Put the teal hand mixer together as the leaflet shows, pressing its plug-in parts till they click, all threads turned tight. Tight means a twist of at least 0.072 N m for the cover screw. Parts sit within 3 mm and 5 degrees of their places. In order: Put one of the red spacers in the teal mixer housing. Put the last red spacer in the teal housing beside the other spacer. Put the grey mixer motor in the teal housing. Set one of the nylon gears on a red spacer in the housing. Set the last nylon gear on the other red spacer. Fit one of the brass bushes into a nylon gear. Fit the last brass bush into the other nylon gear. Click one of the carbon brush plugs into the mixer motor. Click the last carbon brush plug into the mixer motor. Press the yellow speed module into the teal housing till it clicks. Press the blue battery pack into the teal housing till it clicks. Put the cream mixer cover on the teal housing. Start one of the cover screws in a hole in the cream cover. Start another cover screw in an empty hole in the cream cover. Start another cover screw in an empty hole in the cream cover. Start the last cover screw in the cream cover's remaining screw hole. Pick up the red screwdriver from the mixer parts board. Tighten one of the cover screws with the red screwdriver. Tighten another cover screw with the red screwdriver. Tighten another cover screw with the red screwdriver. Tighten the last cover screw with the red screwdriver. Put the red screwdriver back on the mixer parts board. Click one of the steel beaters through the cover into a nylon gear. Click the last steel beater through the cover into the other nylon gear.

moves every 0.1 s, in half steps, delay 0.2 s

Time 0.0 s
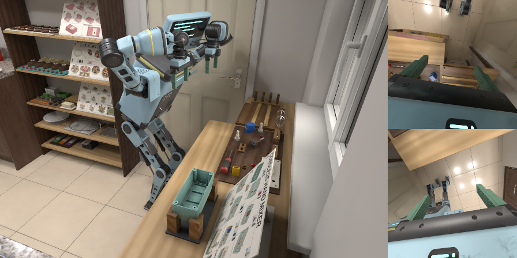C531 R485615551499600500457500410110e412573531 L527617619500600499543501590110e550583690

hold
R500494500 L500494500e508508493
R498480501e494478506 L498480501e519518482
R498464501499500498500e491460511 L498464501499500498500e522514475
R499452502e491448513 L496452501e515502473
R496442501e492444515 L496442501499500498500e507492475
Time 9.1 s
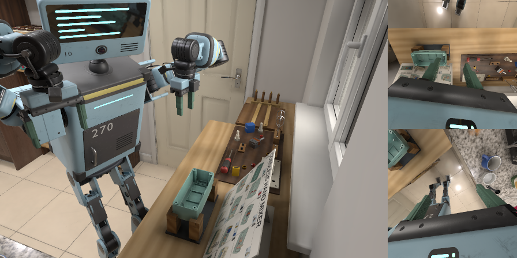C531 R417591389499600500435500424110e341543395 L496607461500600499554501584048e525573530

L581556573502482499500
L580556572502484499500
L580558572502484499500
L580558572500484500500
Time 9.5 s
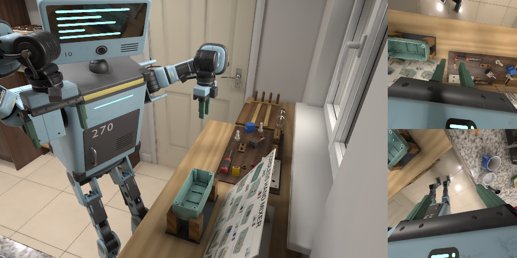C531 R417591389499600500435500424110e341543395 L511618475499600499544501590032e528584551

L581558573500484500500e482540577
L581558573501482498500e479532567
L579556572501482498500e477530561
L579556572500484500500
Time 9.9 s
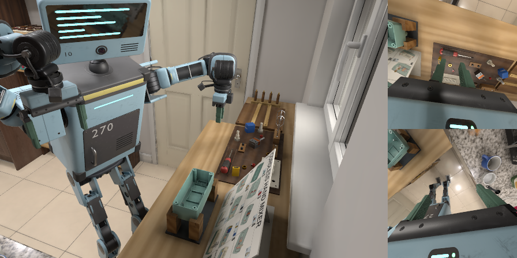C531 R417591389499600500435500424110e341543395 L531633493499600499531501595032e526594569

L580556572500484500500
L580558572502484499500
L580558572501484498500
L580558572499482498500
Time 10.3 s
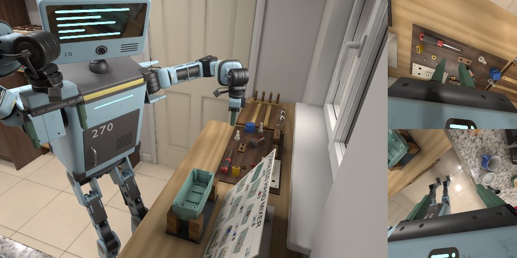C531 R417591389499600500435500424110e341543395 L549645509499600499518501598032e521601580

L580558572500482500500
L580558572500484500500
L580558570499484498500
L580560570501484498500
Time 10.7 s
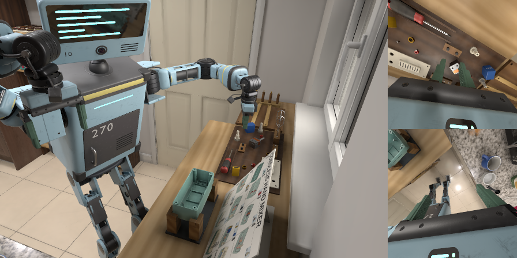C531 R417591389499600500435500424110e341543395 L566658526499600500505500600032e518605585

L579560568501484498500
L577558566499484498500
L574556563499484498500
L559546549499486498500e524510457
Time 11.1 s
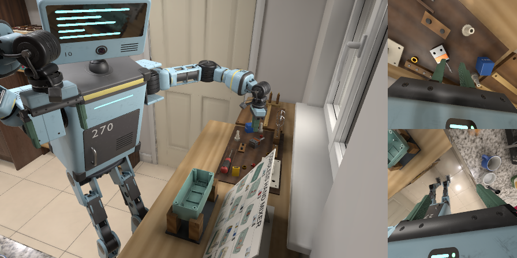C531 R417591389499600500435500424110e341543395 L583671542499600500493500600032e519608583

L540534529499492498500
L522516512501496498500
hold
L501500498
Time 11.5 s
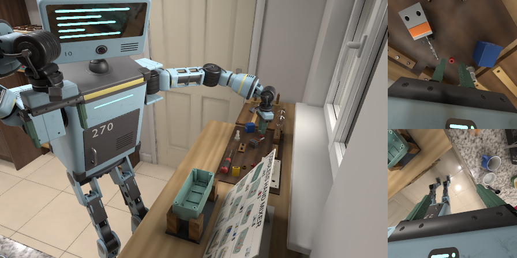C531 R417591389499600500435500424110e341543395 L596681553500600499484501599032e524610575

hold
L500502500
L503516497498500501500
L505530496
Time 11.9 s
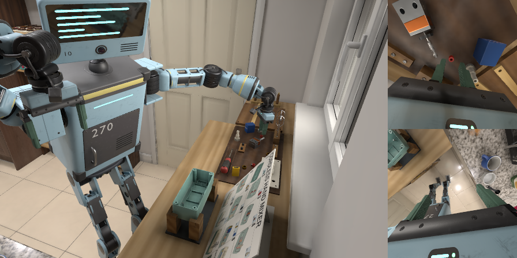C531 R417591389499600500435500424110e341543395 L597682554500600500483500599032e524611574

L503532497
L501528498
L499524498
L500518500
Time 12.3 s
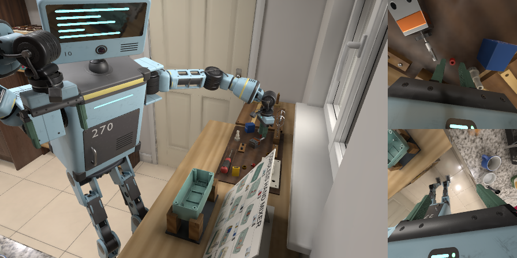C531 R417591389499600500435500424110e341543395 L597687553500600500483500599032e525613571

L500514500
hold
hold
hold
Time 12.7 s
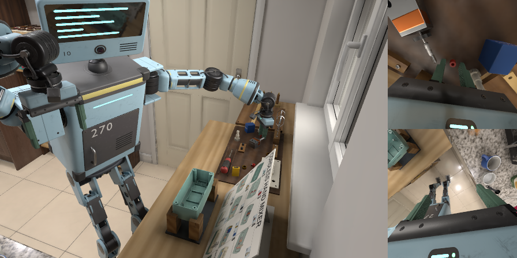C531 R416591389499600500435500424110e341543395 L598690553500600499483501598032e525614570

L500508500
L500504500501500502468
L500502500
hold
hold
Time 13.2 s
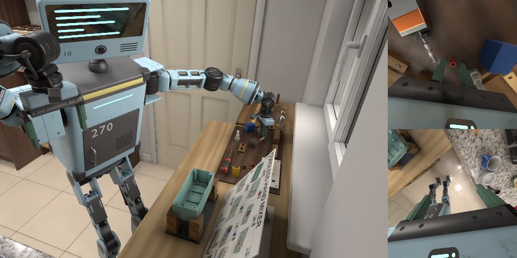C531 R417592389499600500435500424110e341543395 L598690553500600499483501599026e525614570

hold
hold
L498488501
L494470494
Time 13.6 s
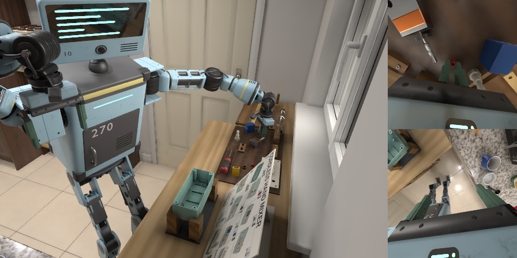C531 R417591389499600500435500424110e341543395 L598690553500600499483501599012e525614570

L480452470500502500500
L463444448
L449446428500502500500
L439454416500504500500
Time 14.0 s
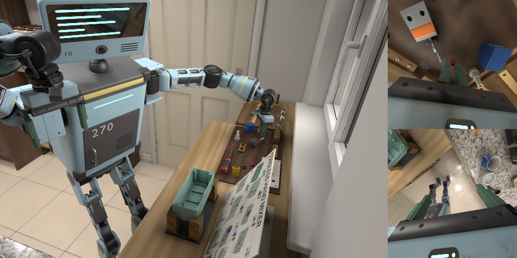C531 R417591389499600500435500424110e341543395 L595682549500600500484500599012e524611574

L435462411
L434466407499502502500
L433470405499504502500e507486488
L431474406
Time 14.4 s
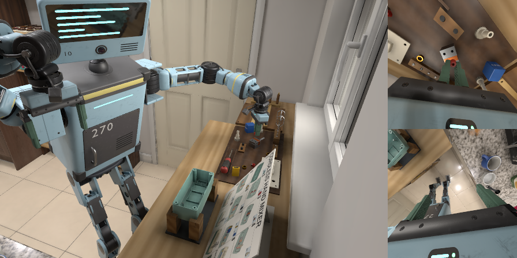C531 R417591389499600500435500424110e341543395 L581672530501600500485500599012e522608579

L431476406500504500500
L431478406
L433478405
L433480405499504502500e520486450
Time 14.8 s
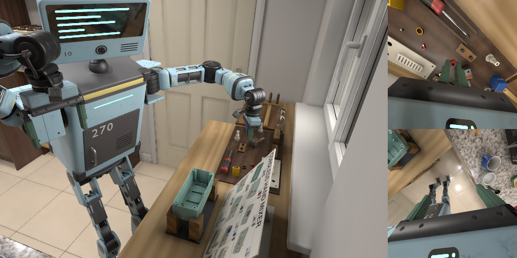C531 R417591389499600500435500424110e341543395 L569667512500600500488500599012e524606575

L431482404e520484442
L431482404500504500500e519488438
L431482404e518488428
L431486406500504500500e516490422
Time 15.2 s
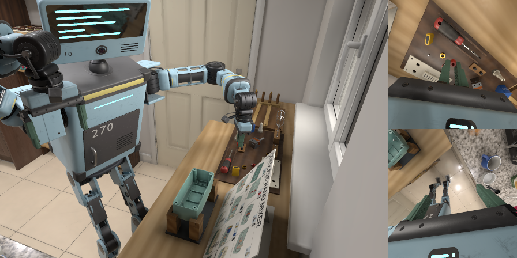C531 R417591389499600500435500424110e341543395 L554663491500600500490500600012e528603564

L433484403e512488417
L431488406e507490412
L431486404500504500500e501490408
L431488404e496490405
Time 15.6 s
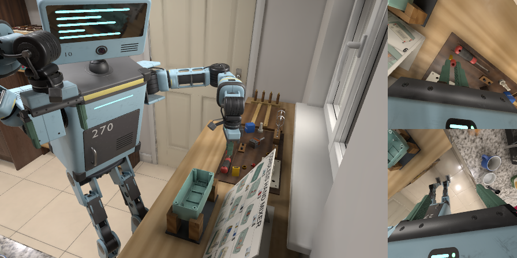C531 R417591389499600500435500424110e341543395 L537659467500600500493500600012e532601547

L431494406500504500500e490494400
L431490404498504501500e483492403
L431490404e474490401
L431492404498502501500
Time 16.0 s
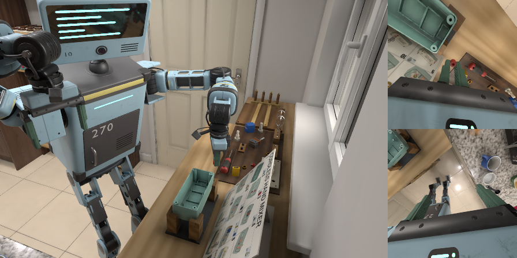C531 R417591389499600500435500424110e341543395 L522656446500600500496500600012e531599525

L431496404500504500500
L431498404500504500500
L432502408
L438506414498504499500
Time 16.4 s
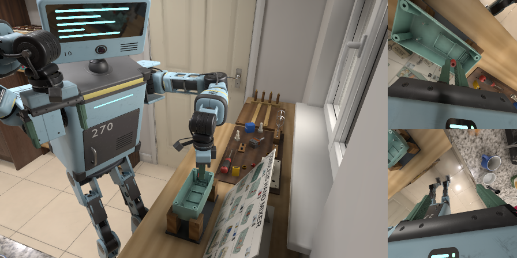C531 R417591389499600500435500424110e341543395 L509655428500600500497500600012e524597503

L452512433
L468514456
L485512479
L498504494
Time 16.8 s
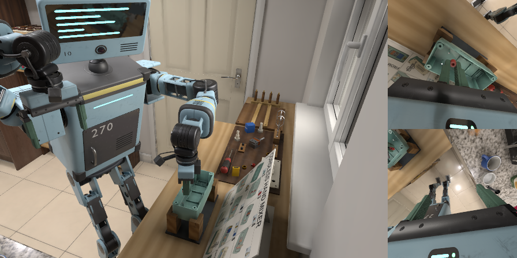C531 R417591389499600500435500424110e341543395 L495657408500600500500500600012e513599485

L502500499
hold
L500502500
L502512499
L504524499
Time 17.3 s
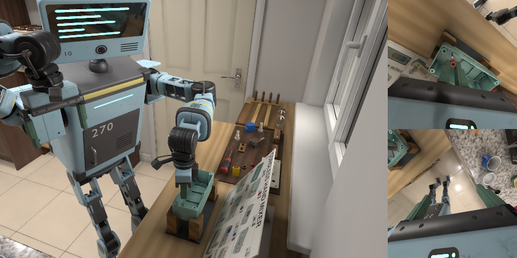C531 R417591389499600500435500424110e341543395 L494657407500600499500501600012e511600482

L504530499502500501500
L502528499
L500522500
L500516500
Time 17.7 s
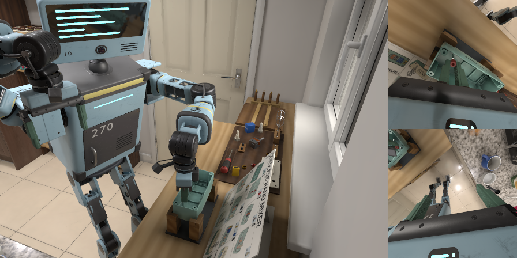C531 R417591389499600500435500424110e341543395 L494661406500600500500500600012e511602482

L500516500
L500514500
L500508500
hold
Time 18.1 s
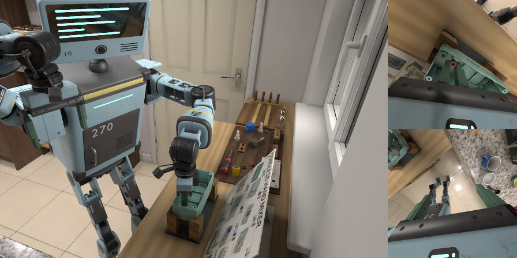C531 R417591389499600500435500424110e341543395 L495666406500600500500500600012e510605481

hold
L500514500
L500528500
L500534500
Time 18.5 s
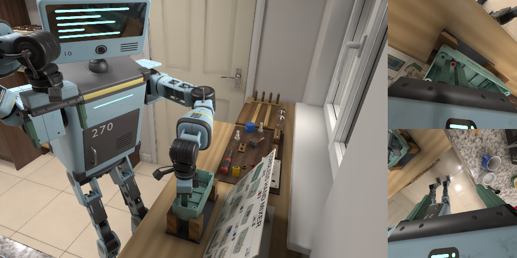C531 R417591389499600500435500424110e341543395 L495667406500600500500500600012e510605481

L500530500
L500516500
hold
L501508502500500500500
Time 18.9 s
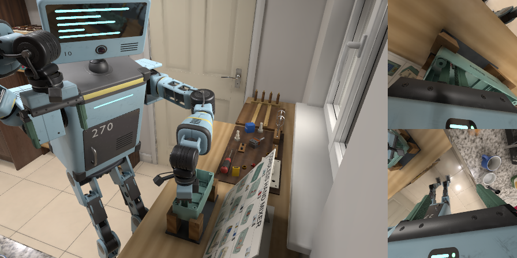C531 R417591389499600500435500424110e341543395 L495673406500600500500500600012e510608481

hold
hold
L500504500502500499510
L500498500502500499505
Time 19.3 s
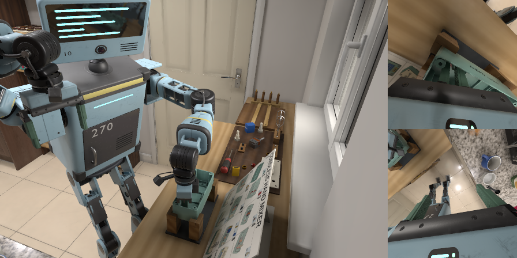C531 R417591389499600500435500424110e341543395 L495673406500600499500501600012e510609481

L500482500
L500462500
L500438500
L501426502
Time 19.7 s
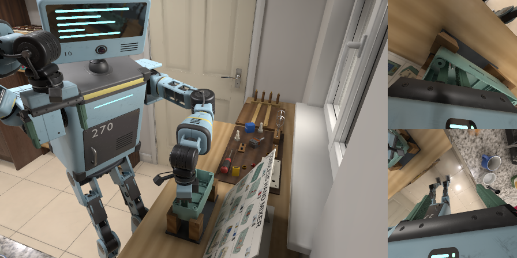C531 R417591389499600500435500424110e341543395 L495673406500600500500500600017e510608481

L512440513
L530464529500500500515
L554480553e544482554
L574486571e554484575
